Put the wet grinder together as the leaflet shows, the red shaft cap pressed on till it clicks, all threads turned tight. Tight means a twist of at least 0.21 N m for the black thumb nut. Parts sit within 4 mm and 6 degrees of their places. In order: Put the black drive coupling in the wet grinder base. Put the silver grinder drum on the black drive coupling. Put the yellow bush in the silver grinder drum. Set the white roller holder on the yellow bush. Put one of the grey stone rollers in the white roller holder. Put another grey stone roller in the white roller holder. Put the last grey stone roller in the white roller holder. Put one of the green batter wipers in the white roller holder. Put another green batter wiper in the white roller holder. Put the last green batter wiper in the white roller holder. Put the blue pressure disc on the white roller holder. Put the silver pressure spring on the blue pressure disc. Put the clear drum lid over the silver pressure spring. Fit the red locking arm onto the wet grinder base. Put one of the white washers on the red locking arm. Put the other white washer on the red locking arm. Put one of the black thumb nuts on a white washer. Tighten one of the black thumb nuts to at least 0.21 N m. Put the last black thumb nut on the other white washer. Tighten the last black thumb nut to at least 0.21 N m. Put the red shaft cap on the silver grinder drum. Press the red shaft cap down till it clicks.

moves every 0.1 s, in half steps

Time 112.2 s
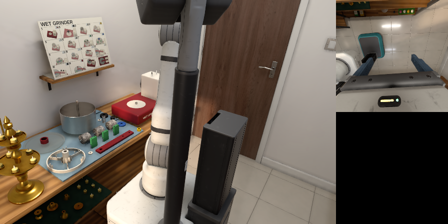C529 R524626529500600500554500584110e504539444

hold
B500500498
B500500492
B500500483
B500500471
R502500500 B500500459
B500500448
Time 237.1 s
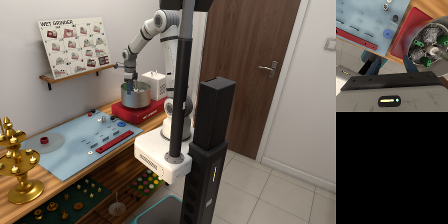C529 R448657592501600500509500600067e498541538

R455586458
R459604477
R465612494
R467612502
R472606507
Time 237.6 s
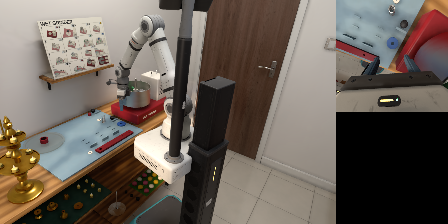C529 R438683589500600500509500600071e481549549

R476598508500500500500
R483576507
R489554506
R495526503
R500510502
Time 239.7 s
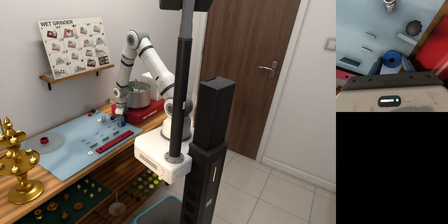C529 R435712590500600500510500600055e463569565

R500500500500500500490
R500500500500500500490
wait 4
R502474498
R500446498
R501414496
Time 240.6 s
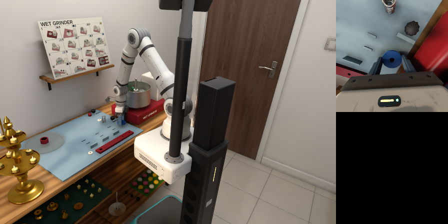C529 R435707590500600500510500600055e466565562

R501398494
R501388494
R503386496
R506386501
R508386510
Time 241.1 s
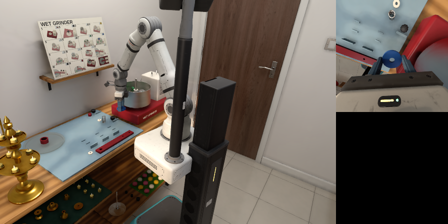C529 R436680589500600500510500600055e480550549

R513388518
R515394531
R520402546
R526410561
R532422575
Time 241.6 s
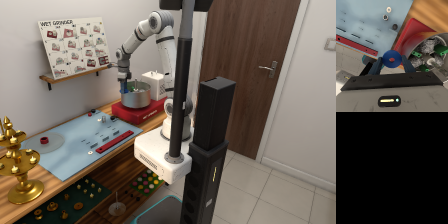C529 R440654598500600500510500600055e492544542

R536436585
R539446592
R540456594
R541470592
R538486586
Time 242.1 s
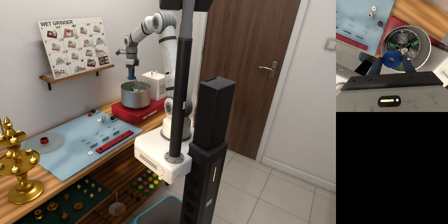C529 R449641621500600499510501600055e495545550

R529500568
R520506548
R510504524
hold
hold
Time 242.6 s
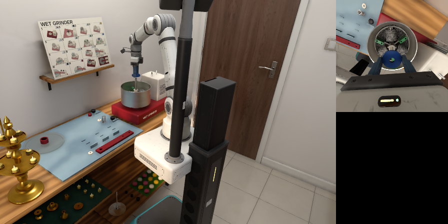C529 R454642632500600499510501600055e495548556

R500500498
hold
R500506500
R500516500
R500526500
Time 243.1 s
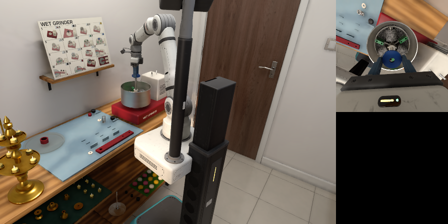C529 R454643631500600499510500600055e495548557

R500526500
R500528498
R500534498
R500548500
R500564500
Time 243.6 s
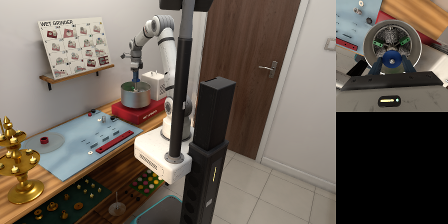C529 R454652631500600500510500600055e493550559

R500568500
R500560500
R500544500
R502530500
R500518500
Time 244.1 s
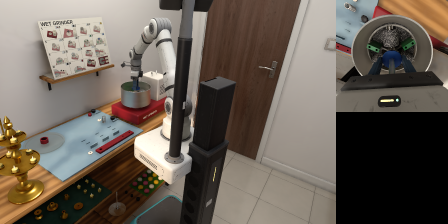C529 R454665631500600499510501600055e491554564

hold
hold
hold
R502500500500500500510
R502500500500500500509
hold
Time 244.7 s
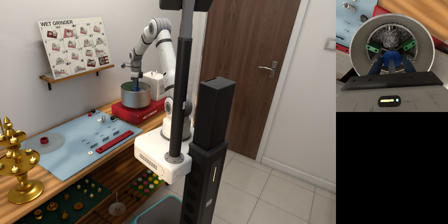C529 R454666631500600500510500600055e490554565

hold
hold
hold
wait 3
R500474498
R498450498500500500497
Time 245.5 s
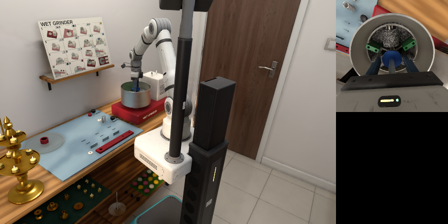C529 R454665631501600499510501600064e491554564

R490432496
R477436492500498500500
R450450481500498500495
R429468465500496500491
R413488452
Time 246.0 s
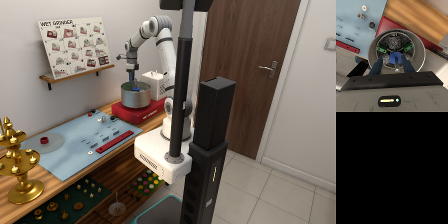C529 R445651628500600500508500600052e490550558

R406504443500498500496
R407522437500498500500
R412536436500498502495
R423554440
R432568446500500502495
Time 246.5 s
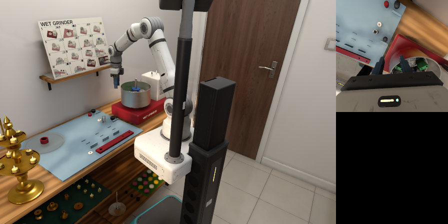C529 R423658613500600500506500600043e479553554

R444582450
R450590451500502500500
R457594454
R461596457500502500500
R466592462
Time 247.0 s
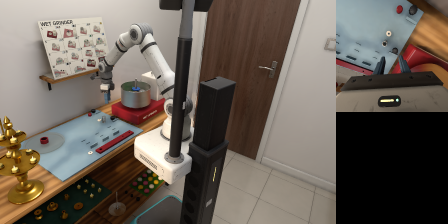C529 R411680600501600500508500600038e466561556

R469584466500502502500
R476566474500502502500
R483546481
R492524490
hold
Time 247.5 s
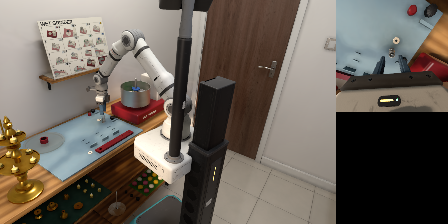C529 R406695594500600500509500600038e457569558

hold
hold
hold
R498514500
R496530497
R496544497
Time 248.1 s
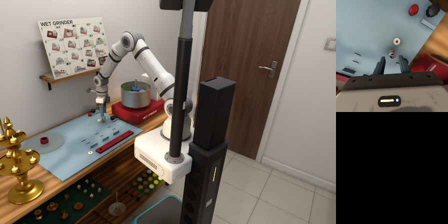C529 R405698594500600500509500600038e456571558

R498544500500502500500
R500540500
R500532500
hold
R502506500
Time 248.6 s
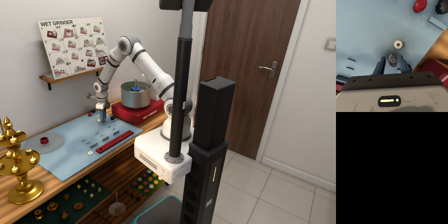C529 R405707594500600500510500600038e453576561

hold
R500500500500500500462
hold
hold
hold
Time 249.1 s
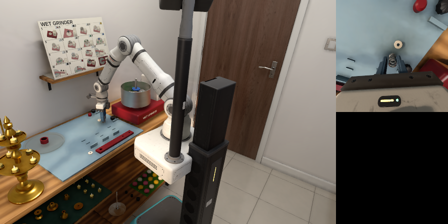C529 R405707594500600500510500600023e453576561

hold
hold
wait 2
R500474500
R502446500
R507414505
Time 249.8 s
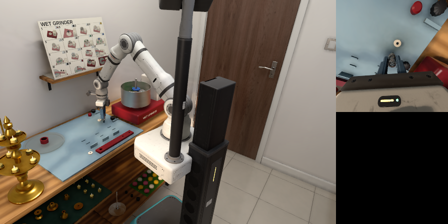C529 R405700594500600500510500600022e454573559

R516400511
R527392521
R538394527
R547400533
R550404537
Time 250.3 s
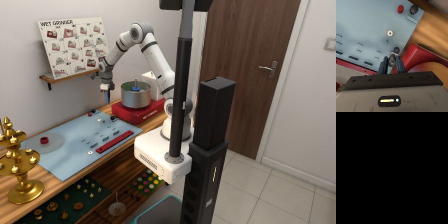C529 R414674601500600500510500600022e468559555

R552406539
R554408542
R557412544
R561414547
R564420550
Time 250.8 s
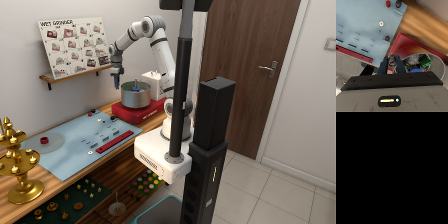C529 R428652612500600500510500600022e482550552

R570426551
R576434556
R578440556
R578456556
R574470553
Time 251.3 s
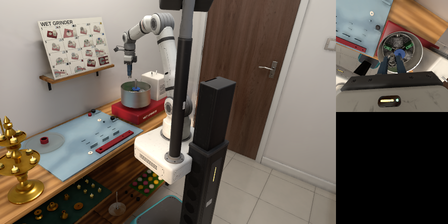C529 R447637625500600500510500600022e493547552

R559486545
R543494532
R522500516
hold
R500500500
hold
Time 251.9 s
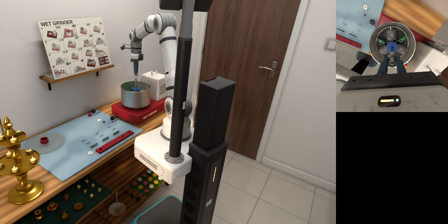C529 R454636631500600500510500600022e496547554

hold
R500510500
R500522500
R500528500
R500524500
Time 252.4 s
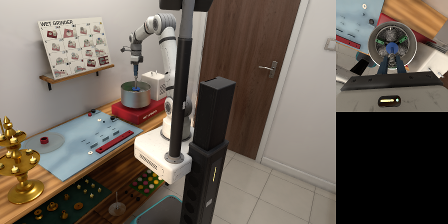C529 R454640631500600500510500600022e496548555

R500528500
R500536500
R500556498
R500564498
R500560498
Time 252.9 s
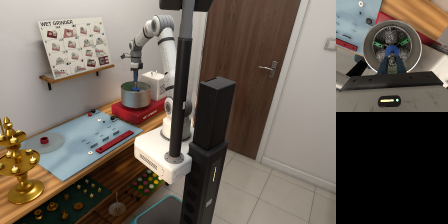C529 R454652631500600500510500600022e494550559

R502546498
R502532498
R502524498
hold
R502504498
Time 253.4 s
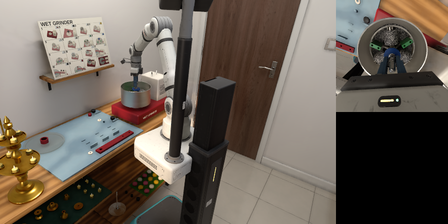C529 R454659631500600500510500600022e492552562

hold
hold
hold
hold
R502500498500500500510
R502500498500500500509
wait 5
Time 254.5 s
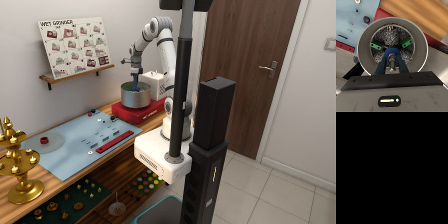C529 R454659631500600500510500600031e492552562

hold
R500474500
R498446500
R492426497
R484428489500498500503
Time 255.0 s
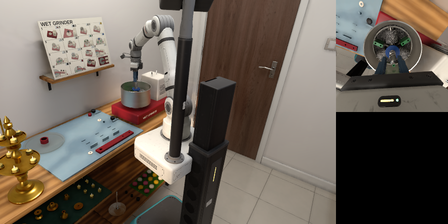C529 R453648631500600500510500600031e494550559

R464442475
R444464460500500500506
R427490443
R417512431500500500503
R416526424
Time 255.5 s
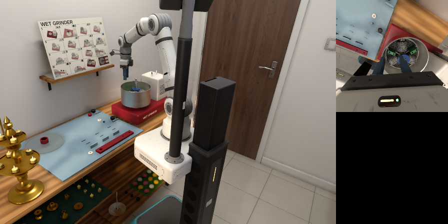C529 R437644618500600500509499600040e490548552

R416534424
R420538425
R419540427498500500505
R420542425
R420542425
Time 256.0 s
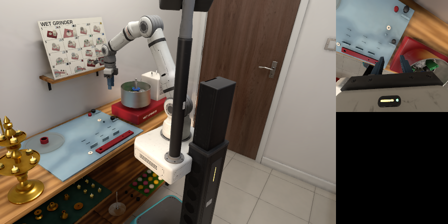C529 R417654599501600500509500600045e480550548

R420544425500500502500
R422542426500500502505
R422544426
R422544426500500502503
R421544427
